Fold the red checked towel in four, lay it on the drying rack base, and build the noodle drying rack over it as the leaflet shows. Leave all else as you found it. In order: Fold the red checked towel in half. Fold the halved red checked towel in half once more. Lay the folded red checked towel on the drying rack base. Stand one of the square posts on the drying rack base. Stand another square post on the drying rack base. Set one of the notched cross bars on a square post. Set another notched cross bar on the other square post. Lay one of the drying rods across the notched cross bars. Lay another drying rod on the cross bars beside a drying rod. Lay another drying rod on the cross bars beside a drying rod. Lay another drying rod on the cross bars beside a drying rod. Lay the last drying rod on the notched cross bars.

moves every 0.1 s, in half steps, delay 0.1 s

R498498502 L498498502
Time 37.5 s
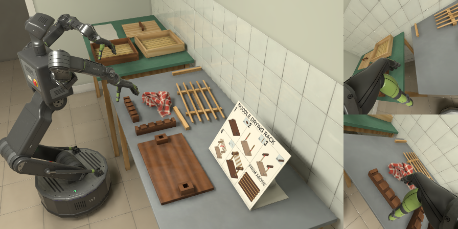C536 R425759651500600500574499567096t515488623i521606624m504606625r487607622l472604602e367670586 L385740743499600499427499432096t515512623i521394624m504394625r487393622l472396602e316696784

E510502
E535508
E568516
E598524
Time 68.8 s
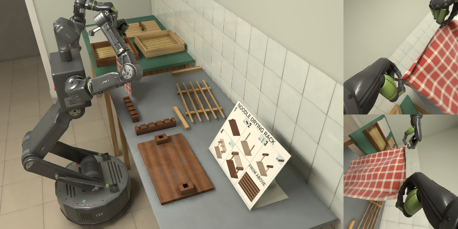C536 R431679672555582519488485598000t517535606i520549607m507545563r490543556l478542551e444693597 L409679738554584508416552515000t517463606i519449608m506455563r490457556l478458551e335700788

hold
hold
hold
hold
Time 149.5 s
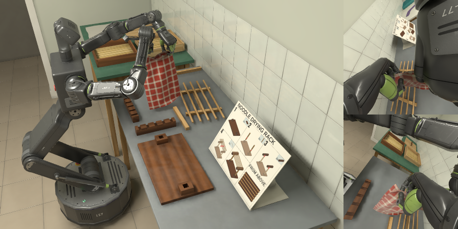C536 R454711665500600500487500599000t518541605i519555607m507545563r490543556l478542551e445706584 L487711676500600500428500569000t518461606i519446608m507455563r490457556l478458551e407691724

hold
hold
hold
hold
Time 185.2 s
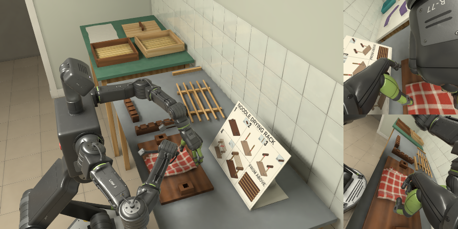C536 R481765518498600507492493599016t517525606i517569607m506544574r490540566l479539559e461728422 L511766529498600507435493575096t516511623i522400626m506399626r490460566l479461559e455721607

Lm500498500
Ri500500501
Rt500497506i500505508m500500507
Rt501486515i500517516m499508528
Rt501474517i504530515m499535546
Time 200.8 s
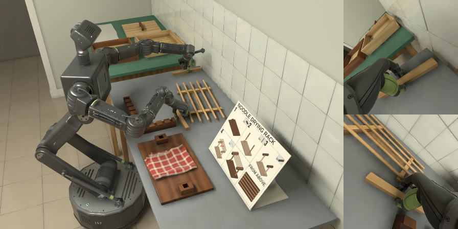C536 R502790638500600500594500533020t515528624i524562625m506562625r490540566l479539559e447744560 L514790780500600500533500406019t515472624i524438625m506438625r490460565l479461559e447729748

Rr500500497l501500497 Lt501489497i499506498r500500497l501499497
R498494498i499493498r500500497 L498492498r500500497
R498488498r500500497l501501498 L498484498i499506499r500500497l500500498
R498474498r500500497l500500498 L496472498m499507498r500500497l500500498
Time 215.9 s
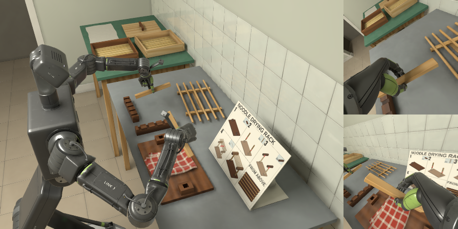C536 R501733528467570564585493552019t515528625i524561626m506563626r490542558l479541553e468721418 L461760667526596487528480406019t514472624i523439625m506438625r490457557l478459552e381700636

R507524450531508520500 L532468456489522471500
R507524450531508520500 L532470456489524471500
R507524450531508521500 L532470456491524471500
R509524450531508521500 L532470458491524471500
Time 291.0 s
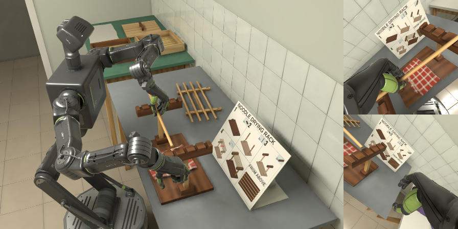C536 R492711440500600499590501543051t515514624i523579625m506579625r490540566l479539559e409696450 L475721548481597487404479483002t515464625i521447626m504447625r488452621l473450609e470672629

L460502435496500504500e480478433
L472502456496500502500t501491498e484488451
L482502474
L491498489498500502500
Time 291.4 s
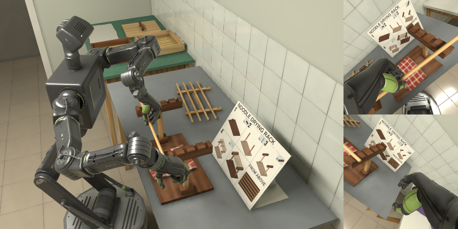C536 R492711440500600499590500543051t515514624i523579625m506579625r490540566l479539559e409696450 L468722536479597485404476483002t515463625i521447626m504447625r488452621l473450609e466667615

hold
hold
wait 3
L498498504
hold
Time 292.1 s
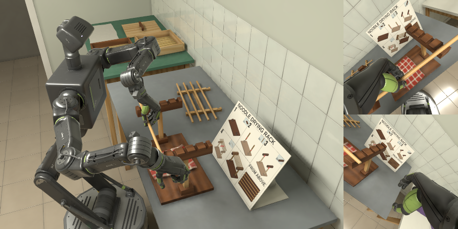C536 R492711440500600499590501543051t515514624i523579625m506579625r490540566l479539559e409696450 L467722534478596484405475483001t516463625i521446626m504447625r488452621l473450609e466668613

hold
hold
L501510506498498498500
L503524508494496497500
L505528510492496497500
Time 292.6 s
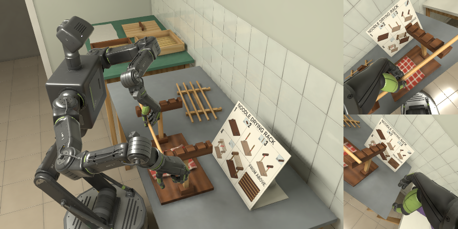C536 R492711440500600499590501543051t515514624i523579625m506579625r490540566l479539559e409696450 L468723534479596483405476482001t516463625i521446626m504447625r488452621l473450609e466668614

L505526510492498497500
L503522508
L502516504
L500514502
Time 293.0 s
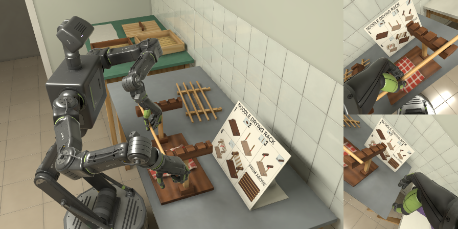C536 R493711440500600499590501543051t515514624i523579625m506579625r490540566l479539559e409696450 L469729535480596479404476482001t516463625i521446626m504447625r488452621l473450609e468672617

L500512502
hold
L498500504
hold
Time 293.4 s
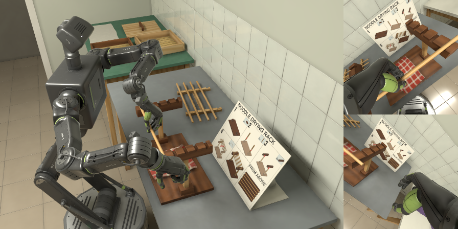C536 R492711440500600499590501543051t515514624i523579625m506579625r490540566l479539559e409696450 L469732535480596479404477482001t516463625i521446626m504447625r488452621l473450609e469673616

hold
Lt500493498i500505499l501500500
L498498502t500498499i500502499l501500500
Lt500501500i500499500m500499500r500499500l500499500
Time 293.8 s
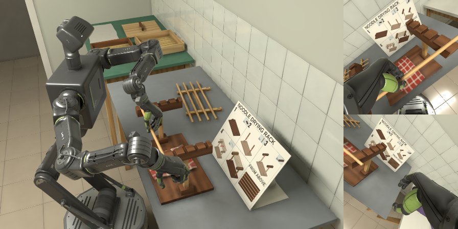C536 R492711440500600499590501543051t515514624i523579625m506579625r490540566l479539559e409696450 L469732535480596479404477482002t516464625i521446627m504447625r488452621l473450609e469673617

Lt500503500i500497500m500496500r500496500
Lt500505500i500495500m500494500r500494500l499495500
Lt500510499i500487499m500490500r500487500l499484501
Lt500506499i500491499m500491500l499485500
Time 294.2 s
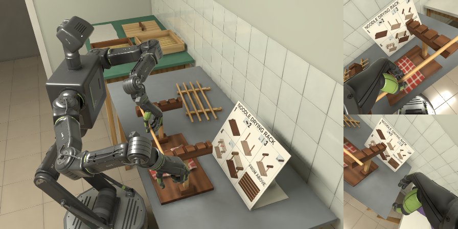C536 R492711440500600499590501543051t515514624i523579625m506579625r490540566l479539559e409696450 L469732535480596479404477482011t516468625i521442626m504442624r488447621l473446609e469674617

Lt499502500m500494501r500490500l500491500
Lr500494501l500496500
Ll500498500
Li500501500
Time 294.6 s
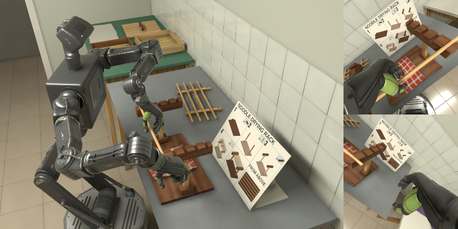C536 R492711440500600499590501543051t515514624i523579625m506579625r490540566l479539559e409696450 L469732535480596479404477482023t515472625i521434625m504435625r488435622l472432609e469674617

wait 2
L498494504
L501488506
L505474510
L507462515
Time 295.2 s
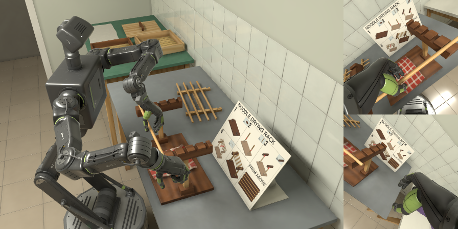C536 R492711440500600499590501543051t515514624i523579625m506579625r490540566l479539559e409696450 L469731536480596479404476482022t515472625i521435625m504434625r488434622l472432609e469673617

L513456529
L520458544
L530466564502502498500e503482556
L537478577504502496500e502486570
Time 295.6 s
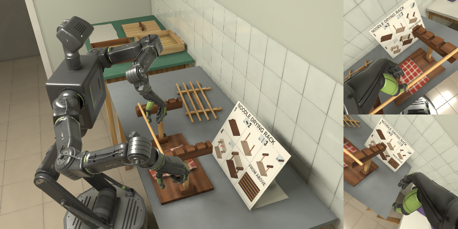C536 R492711440500600499590501543051t515514624i523579625m506579625r490540566l479539559e409696450 L473722541481596479404477482022t515472625i521435625m504434625r488434622l472432609e469670623

L540486589504502496500e501496580
L542490595504502498500e498504589
L545490598504504498500e494506591
L543490599504504496500e488508587
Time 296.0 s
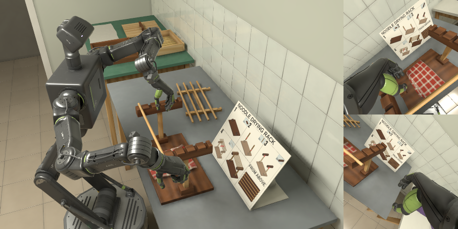C536 R492711440500600499590501543051t515514624i523579625m506579625r490540566l479539559e409696450 L483719562483597481404480484022t515472625i521435625m504434625r488434622l472432609e469668642

L543490597504502496500e483510586
L545490596504502496500e479512580
L545490596504502496500e475512579
L543492599504502496500e470512575
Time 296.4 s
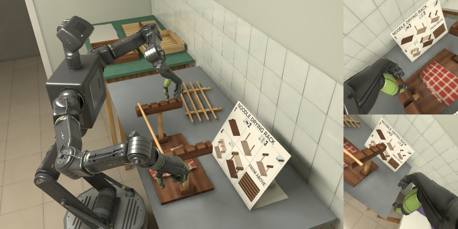C536 R492711440500600499590501543051t515514624i523579625m506579625r490540566l479539559e409696450 L493717583485598484403483485022t515472625i521435625m504434625r488434622l472432609e465670661

L543490599504504496500e468514569
L543492597504504496500e466516565
L543496597504502498500e467518557
L542502595504502498500e467518553
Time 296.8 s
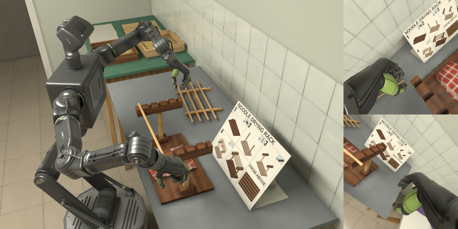C536 R492711440500600499590501543051t515514624i523579625m506579625r490540566l479539559e409696450 L503716604487598487402486487022t515472625i521435625m504434625r488434622l472432609e458673677

L542514591504502496500
L540528587504502496500
L537546583504502496500
L535558577504502496500
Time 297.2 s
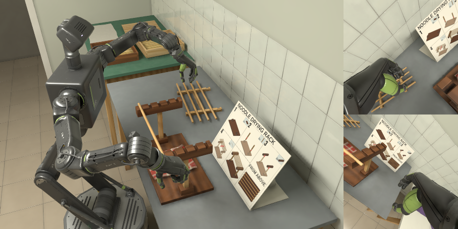C536 R492711440500600499590501543051t515514624i523579625m506579625r490540566l479539559e409696450 L512721623489599490401488489022t515472625i521435625m504434625r488434622l472432609e451679688

L533564573504502496500
L533568573504504496500
L533568573502504496500e478528522
L533568573502502496500e481526518
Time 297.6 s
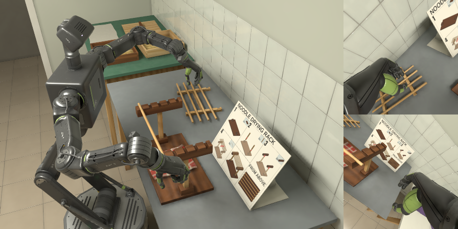C536 R492711440500600499590501543051t515514624i523579625m506579625r490540566l479539559e409696450 L519734637491599492401491491022t515472625i521435625m504434625r488434622l472432609e445686695

L533568573503502494500e485524513
L533570573
L533568573504502496500
L532568571504502496500
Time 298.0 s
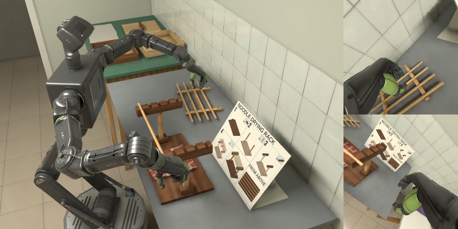C536 R492711440500600499590501543051t515514624i523579625m506579625r490540566l479539559e409696450 L527751655494600495400494493022t515472625i521435625m504434625r488434622l472432609e442692698

L532568571504502496500
L532568571504502496500
L532568571503502494500
L532568571503504494500
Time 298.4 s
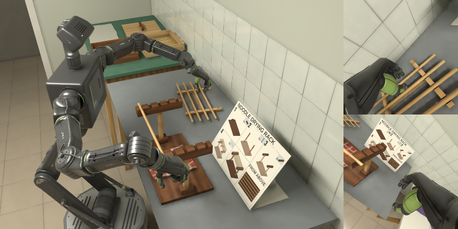C536 R492711440500600499590501543051t515514624i523579625m506579625r490540566l479539559e409696450 L534764669496600497400496494022t515472625i521435625m504434625r488434622l472432609e442698698

L528560564e522522480
L523548552502502498500e524520478
L517534537502500496500
L510522523
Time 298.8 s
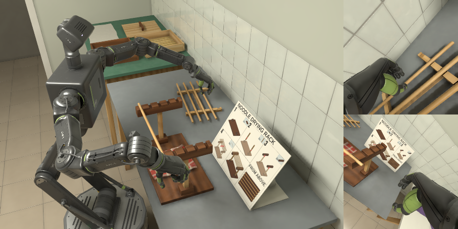C536 R493711441500600499590501543051t515514624i523579625m506579625r490540566l479539559e409696450 L541779684499600499400499497022t515472625i521435625m504434625r488434622l472432609e446703694

L503506512502500498500
hold
hold
hold
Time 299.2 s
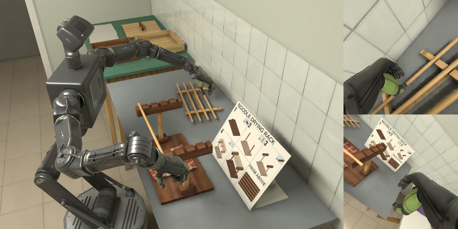C536 R492711440500600499590501543051t515514624i523579625m506579625r490540566l479539559e409696450 L542781686500600500400500497022t515472625i521435625m504434625r488434622l472432609e447705693

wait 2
L498498498
L500498496
hold
L498498500
hold
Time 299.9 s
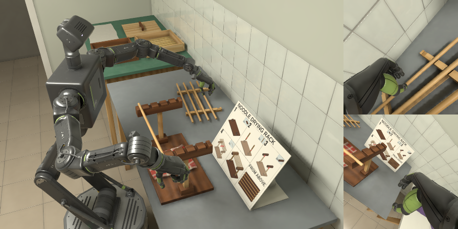C536 R492711440500600499590501543051t515514624i523579625m506579625r490540566l479539559e409696450 L542781685500600500400500497022t515472625i521435625m504434625r488434622l472432609e447705693

hold
L498502500
L498508500
L498514498
L496518498498502500500
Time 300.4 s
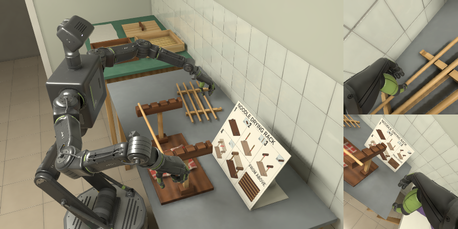C536 R492711440500600499590501543051t515514624i523579625m506579625r490540566l479539559e409696450 L542782685500600500400500497022t515472625i521435625m504434625r488434622l472432609e447706693

L496524500
L496528500
L498524500
L498518500
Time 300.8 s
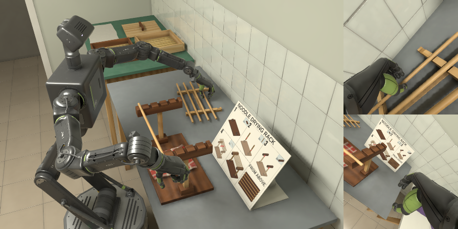C536 R492711440500600499590501543051t515514624i523579625m506579625r490540566l479539559e409696450 L541786685500600499400500497022t515472625i521435625m504434625r488434622l472432609e448709691

L498510500
L498506500
L498502500
hold
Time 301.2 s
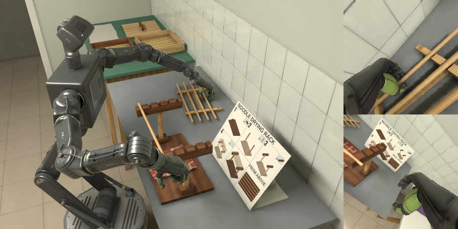C536 R492711440500600499590501543051t515514624i523579625m506579625r490540566l479539559e409696450 L542791685500600499400500498022t515472625i521435625m504434625r488434622l472432609e449711690

hold
hold
Lt500493500i500505500m500505500r500506500l500505500
hold
Lt500493500i500505500m500505500r500506499l500506500
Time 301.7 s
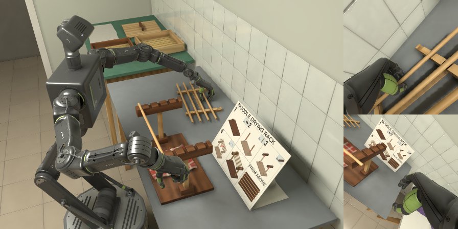C536 R492711440500600499590501543051t515514624i523579625m506579625r490540566l479539559e409696450 L542791685500600499400500498016t515468625i521438625m504437626r488437622l472435609e449711690

Lt500494500i500505500m500505500r500506499l500506500
Lt500494499i500505500m500505500r500505500l500506500
Lt500500499i500506500m500506500r500504500l501506500
Li500501500m500506500r500505500l501506500
